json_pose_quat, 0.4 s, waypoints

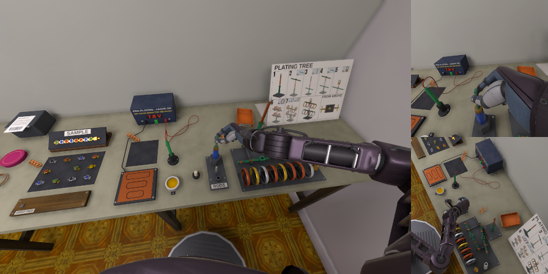R 448 7 159, -6 76 -64, 100 8 0, 0, tips 14 30 104, 15 45 105, 5 37 55, -8 34 50, -18 33 45. Base. Head 7 51. Camera 126 8 560, 63 8 -78, 13 -99 0
{"arm": {"position": [0.448, 0.007, 0.159], "rotation": [0.312, -0.615, -0.666, -0.285], "gripper": 0.000, "thumb": [0.014, 0.030, 0.104], "index": [0.015, 0.045, 0.105], "middle": [0.005, 0.037, 0.055], "ring": [-0.008, 0.034, 0.050], "little": [-0.018, 0.033, 0.045]}, "base": [0.000, 0.000, 0.000], "head": [0.129, 0.887]}

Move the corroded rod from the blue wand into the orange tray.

{"arm": {"position": [0.452, 0.007, 0.181], "rotation": [0.312, -0.615, -0.666, -0.286], "thumb": [0.015, 0.043, 0.100], "index": [0.016, 0.035, 0.101], "middle": [0.005, 0.037, 0.053], "ring": [-0.008, 0.035, 0.048], "little": [-0.018, 0.034, 0.043]}}
